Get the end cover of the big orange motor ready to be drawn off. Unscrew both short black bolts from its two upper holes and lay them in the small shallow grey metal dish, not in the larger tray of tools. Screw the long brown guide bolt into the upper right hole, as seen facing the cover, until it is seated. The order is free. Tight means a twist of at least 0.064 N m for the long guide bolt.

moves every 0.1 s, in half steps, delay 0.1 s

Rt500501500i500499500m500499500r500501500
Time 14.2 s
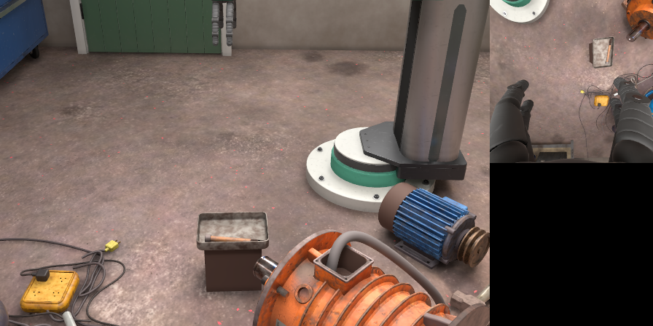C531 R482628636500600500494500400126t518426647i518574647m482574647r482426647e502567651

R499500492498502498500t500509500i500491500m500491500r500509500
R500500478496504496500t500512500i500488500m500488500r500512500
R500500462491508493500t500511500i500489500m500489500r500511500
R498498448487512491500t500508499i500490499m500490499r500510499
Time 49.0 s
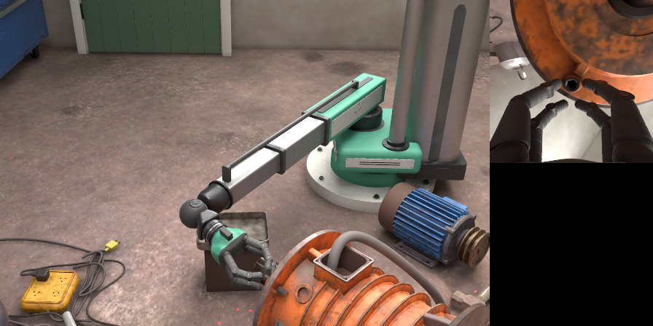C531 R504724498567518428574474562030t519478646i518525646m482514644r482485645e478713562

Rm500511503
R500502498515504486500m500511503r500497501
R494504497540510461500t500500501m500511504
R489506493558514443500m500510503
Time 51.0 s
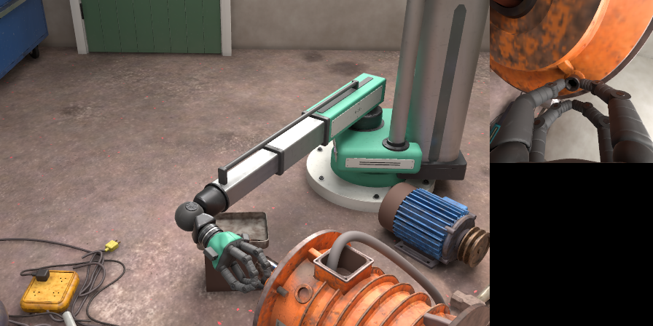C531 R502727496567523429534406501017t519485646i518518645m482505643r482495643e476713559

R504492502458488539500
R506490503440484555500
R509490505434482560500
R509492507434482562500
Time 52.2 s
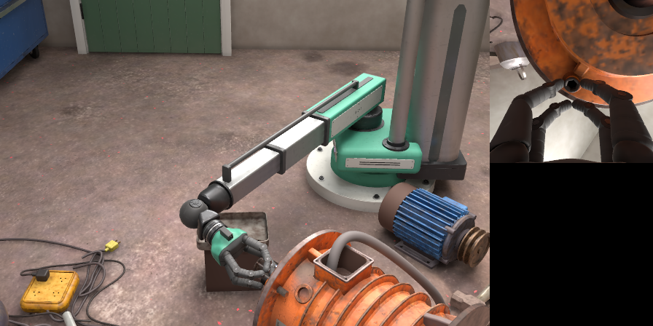C531 R505724498567518428574474562024t519482646i518522646m482509644r482492644e478713562

Ri500502500m500512502r500489502
Ri500499501m500512503r500492502
Rt499500500i500497500m500512503
R500502498515504486500m500512504
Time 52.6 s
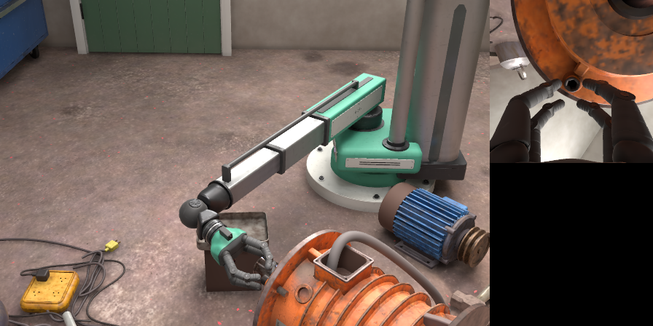C531 R504724498567518428574474562031t519478646i518525646m482517644r482480646e478713562

R494504497540510459500i500498500m500512503
R489506493558514443500m500511503r500499500
R491510491566518438500
R493512493566520438500m500497500
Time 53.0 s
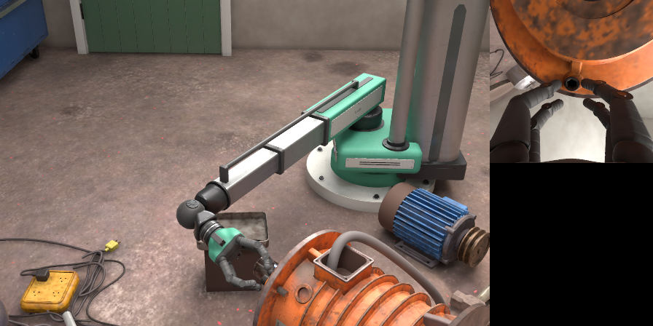C531 R502725497567519428563435542028t518478646i518522646m482528648r482478646e477713561

R497512492566520438500m500494499
R499510492551514452500
R500504496524506477500m500496499
hold
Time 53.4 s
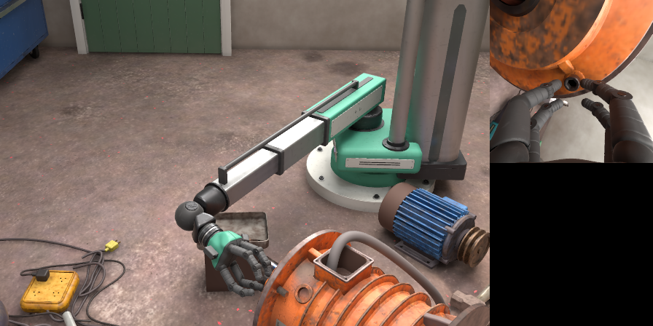C531 R502727496567523429534406502027t518478646i518521646m482524647r482478646e476713560

R502502498500502500500i500502501
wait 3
Ri500503502
hold
hold
Rt500504500i500497501m500495500r500505500
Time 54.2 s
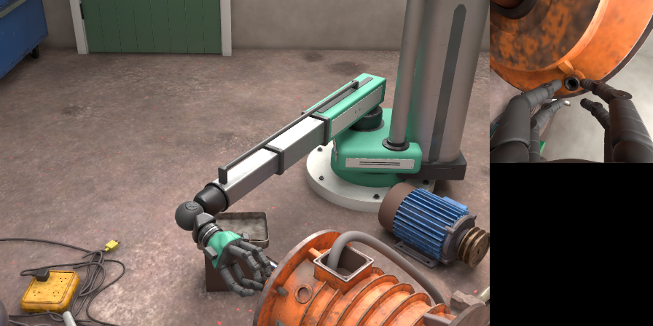C531 R502727496566523429533406501027t518478646i518521646m482522647r482478646e476713560

Ri500496500
Rt500504500i500495500m500495500
Rt500504500i500501500m500495500r500505500
Rt500499500m500495500r500505500
Rm500495500
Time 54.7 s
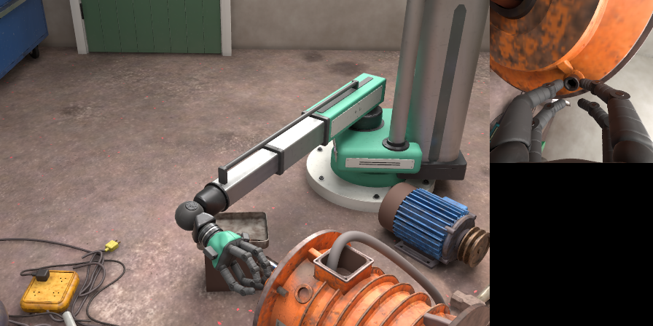C531 R502727496566523429533406501022t518482647i518519646m482517647r482483646e476713560

Rm500495500r500505500
Rt500505499i500494499m500494498r500506498
Rt500515494i500481493m500482491r500518491
Rt500523489i500469485m500472483r500528483
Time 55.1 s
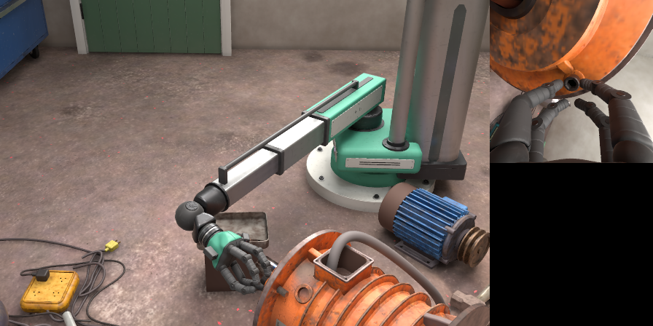C531 R502727496566523429533406501023t518481646i518520646m482511646r482489646e476713560

Rt500524488i500467483m500473483r500526483
Ri500467483
R500498500483496514500t500523489r500524486
R502494502458486539500i500468484m500476485
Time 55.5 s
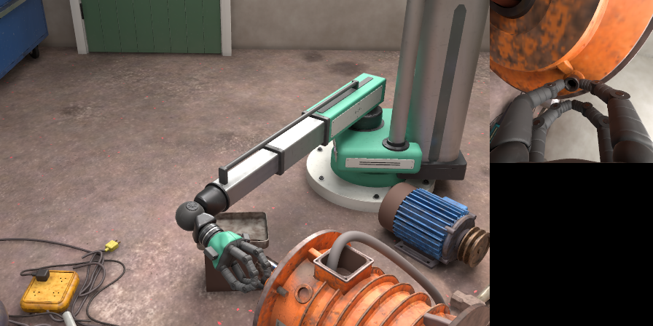C531 R502727496566523429535406503017t518484645i518517645m482505643r482495643e476713560

R506490503440482557500
R509490505434482562500
R509492507434482562500
R511494509435482564500
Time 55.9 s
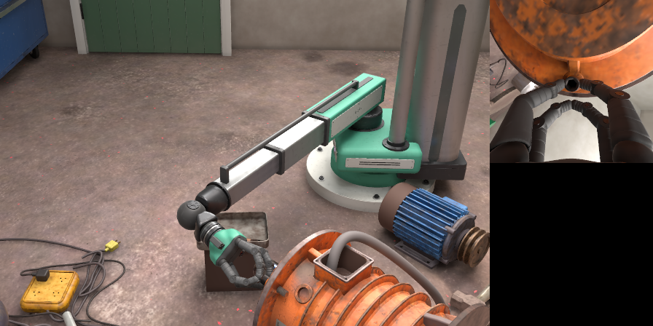C531 R503724497567519428565438544017t519485645i518518645m482505643r482495643e477713561

R509496507449486550500t500511496i500482493m500487494r500513494
R504500504476494523500t500499500i500499500m500499500r500501500
Rt500498500i500501500m500501500r500499500
Rt500497500i500502500m500502500r500498500
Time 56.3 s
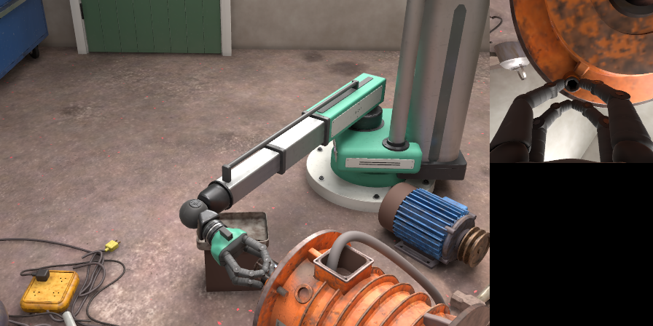C531 R504724498567518428574474562019t519484645i518519646m482506644r482494644e478713562

Rt500496500i500503499m500503499r500497499
R500500500
Rt500498500m500502500r500497500
Rm500509502r500491502
R496502500515504486500t500499501i500499501m500510503r500490503
R490504499540510461500m500511503r500491503
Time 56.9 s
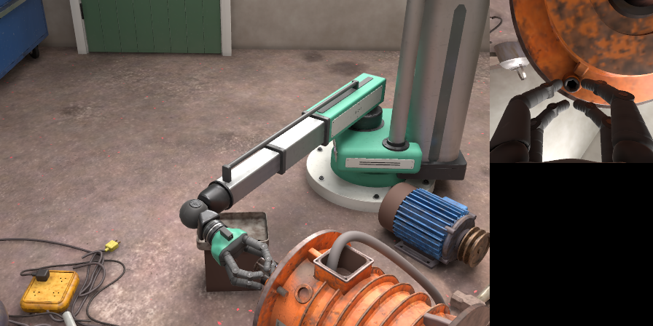C531 R504724498567518428574472562027t519480645i518523645m482511644r482487644e478713562

R487506495558514443500m500510503
R489508493564518439500m500506501r500497500
R493510493566520438500m500502500r500497500
R497512492566520438500t500499500
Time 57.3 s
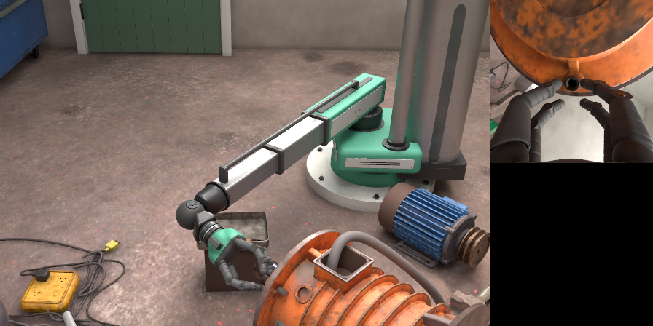C531 R502725497567520428556423531027t519479646i518522646m482522647r482480646e476713561

R499510494551514454500t500505500m500495500r500503501
R500506496524506477500i500501500
hold
Rm500495500r500505500
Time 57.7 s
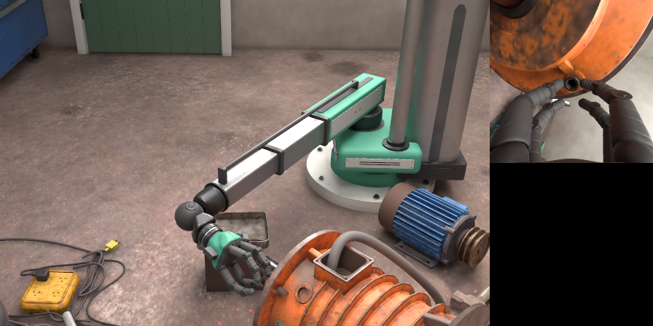C531 R502727496567523429533406501023t519482647i518521646m482518646r482482647e476713560

Rt500499500m500495500r500506500
Ri500502501m500495500
Rm500495500r500505500
Rt500505498i500495499m500494498r500506497
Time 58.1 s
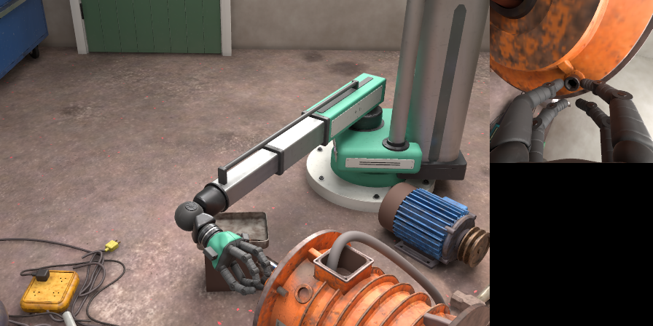C531 R502727496567523429533406501024t519481647i518521646m482513647r482487647e476713559

Rt500515494i500482494m500482491r500518491
Rt500523489i500470486m500472483r500528482
R502498500483496514500t499524488i500468484m500474483r500527483
R504492502458488539500
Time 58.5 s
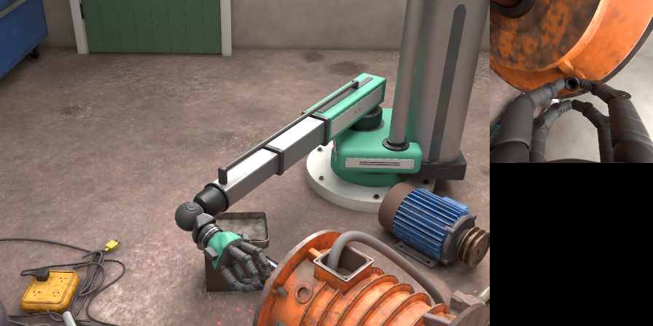C531 R502727496567523429535406503018t519484646i518518645m482505643r482495643e476713559

R506490503440482555500r500525485
R509490505434482562500t500523489
R509492507434482562500
R511494509435482564500
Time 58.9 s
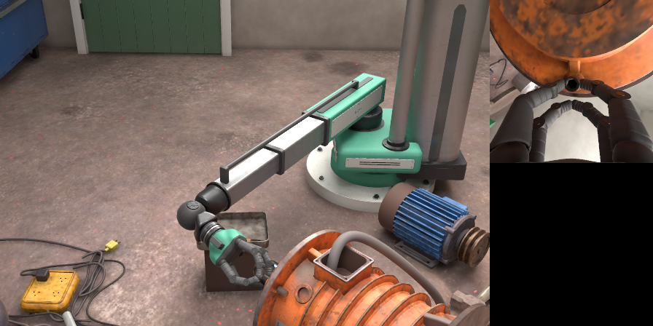C531 R503725497567519428565438544017t519486645i518518645m482505643r482496643e477713560

R509496509449486550500t500511496i500483494m500487494r500513494
R505498506476494523500t500499500i500499500m500499500r500501500
Rt499498500i500501500m500501500r500499500
Rt499497500i500502500m500502500r500498500
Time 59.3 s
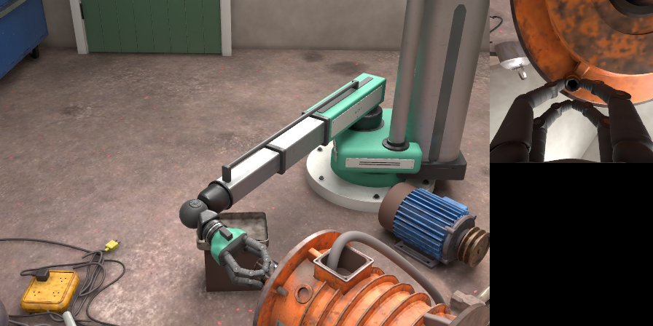C531 R504724498567517428574474562019t519484646i518520646m482507644r482494644e478713562

Rt500497499i500503499m500503499r500497499
Rt500497500
Rr500498500
Ri500500501m500508502r500491502
R496502498515504486500t500499501i500499501m500510503r500489503
R490504497540510461500t500498501m500510503r500489503
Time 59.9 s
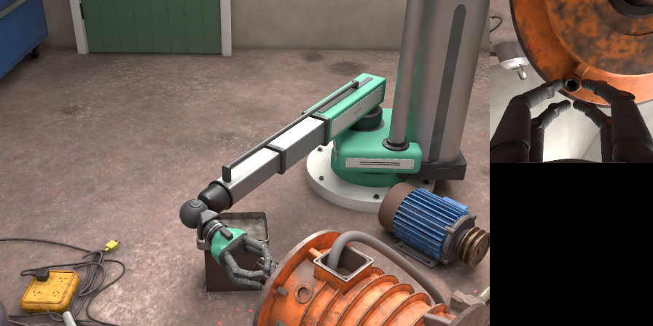C531 R505724498567518428574474562027t518480645i518523645m482511643r482490643e478713562

R488506497558514443500m500509503
R489508495564518439500m500505501
R493510493566520438500r500498500
R497512492566518438500i500500501
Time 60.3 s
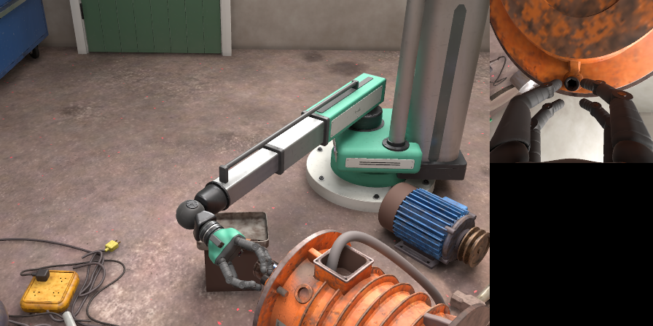C531 R502725497567520428560429536027t518478646i518522646m482521647r482480646e476713561

R499510494551514454500t500505500i500496500m500495500r500504500
R500506496524508477500i500501500m500495500
hold
R502502498500500500500t500499500m500495500r500504500
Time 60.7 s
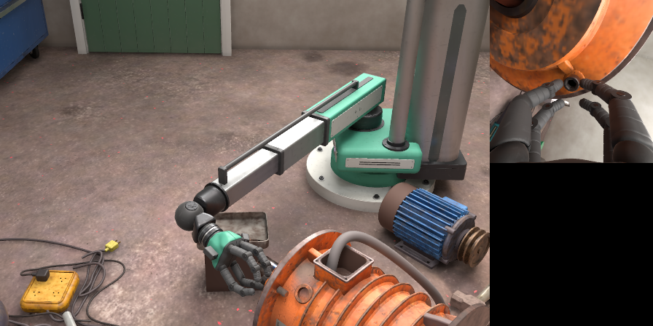C531 R502727496567523429534406501023t518482647i518520646m482519646r482481646e476713560

Rt500499500m500495500r500504500
Ri500502501r500504500
Rm500495500r500504500
Rm500498500r500502500
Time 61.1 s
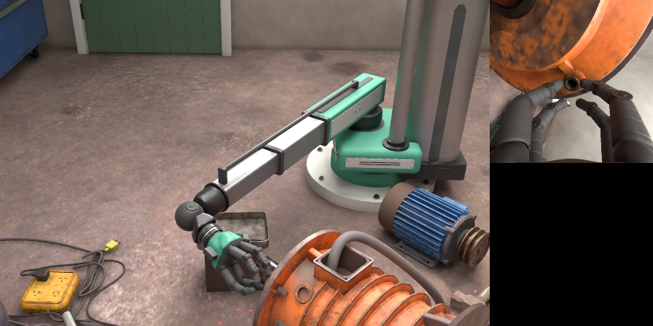C531 R502727496567523429533406501024t518481647i518521645m482514646r482486646e476713560

Rt500510497i500489497m500488495r500512495
Rt500519492i500476490m500477487r500523487
Rt500524488i500467484m500470481r500530481
Rm500475484r500525484
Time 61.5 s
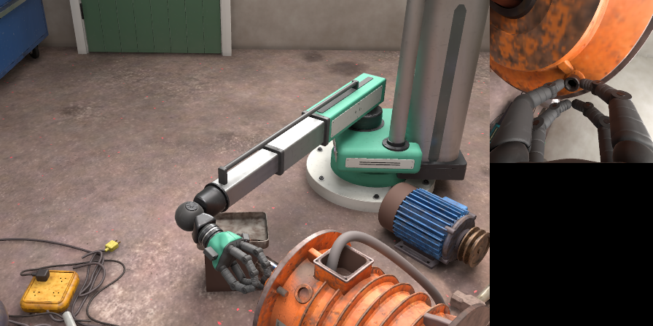C531 R502727496567523429534406501019t519484646i518519645m482506644r482494643e476713559

R502498500483496514500t500523489m500475485
R504492502458488539500
R506490503440482555500
R507490505434482562500i500469485
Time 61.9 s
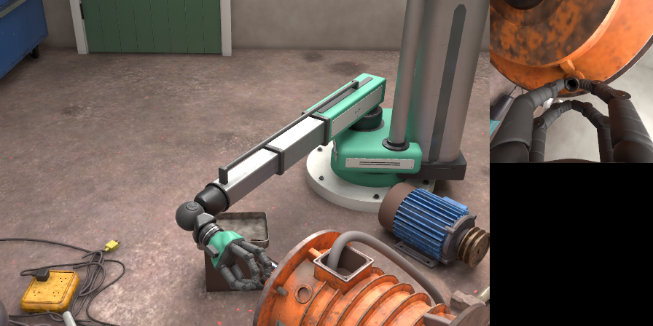C531 R502726496567521429546412516017t519485646i518518645m482505643r482495642e476713560

R509492507434482562500
R511494509435482564500
R509496509449486550500t500511495i500483493m500487493r500513493
R505500506476494523500t500499500i500499500m500499500r500501500
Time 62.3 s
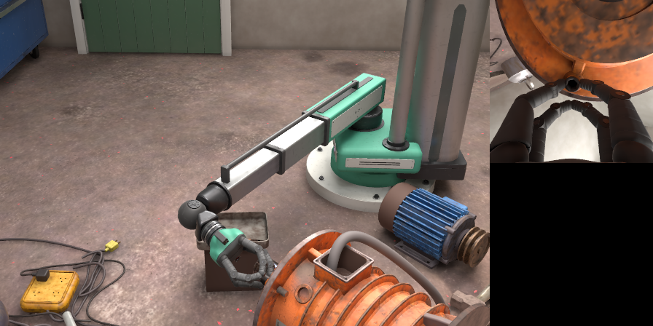C531 R504724497567518428572460557017t519486645i518519645m482505643r482495642e478713561

Rt500498500i500501500m500501500r500499500
Rt500497500i500503500m500502500r500498500
Rt500497500i500503500m500503500r500497500
Rt500497500i500503500m500503500r500497500
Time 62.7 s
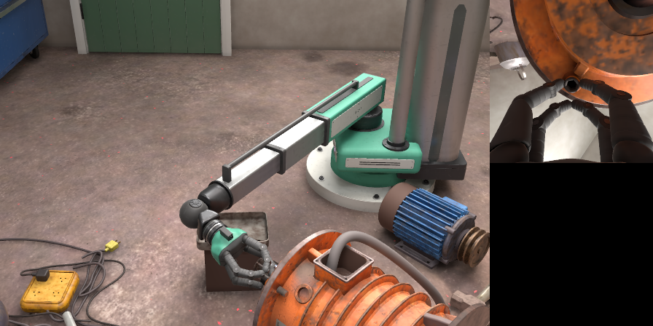C531 R505724498567518428574474562023t519482646i518521646m482507643r482492643e478713562

Rm500506501r500494501
Ri500501500m500510502r500491502
Rt499499500i500498500m500511502r500491502
Rm500511503r500493502
R498502498515504486500m500510502
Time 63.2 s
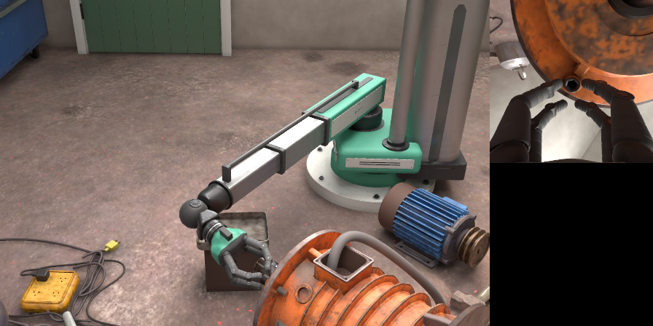C531 R504724498567518428574474562027t519480646i518523646m482514644r482484645e478713562

R494504497540510461500m500510502
R489506495558514443500m500508502
R489508493564518439500
R493510493566520438500t500499501i500501501m500499501r500499501
